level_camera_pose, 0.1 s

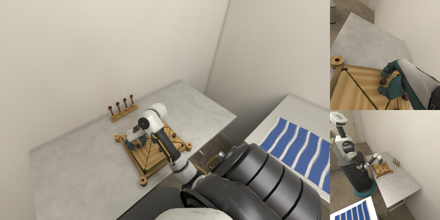R -130 592 326, 2 100 0, -98 2 -18, 30, tips 15 24 125, 25 69 125, 6 70 125, -10 40 60, -22 41 54. Base. Head -40 46. Camera 1530, 0 72 69, 100 0 0
R467648331502600500402502482030t500500500i500500500m500500500r500500500l500500500 B500500500 E500500

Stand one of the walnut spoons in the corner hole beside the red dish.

R467641334502600500401502485018t500510499i498495500m500495499r500500506l501498506
